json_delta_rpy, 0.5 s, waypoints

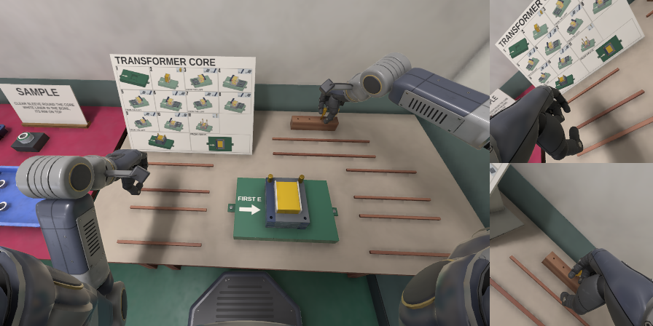R 605 -252 137, 0 2 -100, 99 14 0, 16, tips 15 25 124, 15 69 126, 6 44 74, -10 40 66, -21 39 59. L 382 269 114, 0 1 -100, -100 0 0, 16, tips 17 -25 106, 17 -69 107, 6 -43 74, -10 -40 66, -21 -39 60. Base. Head 0 55. Camera 105 -1 591, 57 0 -82, 0 -100 0

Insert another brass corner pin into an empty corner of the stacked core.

{"right": {"position": {"x": 79.8, "y": -37.2, "z": -15.8}, "rotation": {"roll": -0.3, "pitch": -0.5, "yaw": 4.4}, "thumb": {"thumb_x": 0.6, "thumb_y": 0.5, "thumb_z": -0.1}, "index": {"index_x": 0.5, "index_y": -0.6, "index_z": -0.3}, "middle": {"middle_x": -0.1, "middle_y": 0.3, "middle_z": 0.5}, "ring": {"ring_x": -0.1, "ring_y": 0.1, "ring_z": -0.5}, "little": {"little_x": -0.6, "little_y": 0.3, "little_z": -0.7}}, "left": {"position": {"x": -0.2, "y": -0.2, "z": 0.1}, "rotation": {"roll": 0.0, "pitch": -0.1, "yaw": 0.0}, "grip": 0.17, "thumb": {"thumb_x": 0.0, "thumb_y": 0.1, "thumb_z": 0.0}, "index": {"index_x": -0.1, "index_y": 0.1, "index_z": 0.0}, "middle": {"middle_x": 0.0, "middle_y": 0.0, "middle_z": 0.1}, "ring": {"ring_x": -0.1, "ring_y": -0.2, "ring_z": -0.4}, "little": {"little_x": 0.4, "little_y": 0.0, "little_z": 0.0}}, "base": {"forward": -0.1, "left": -0.2, "turn_left": 0.0}}
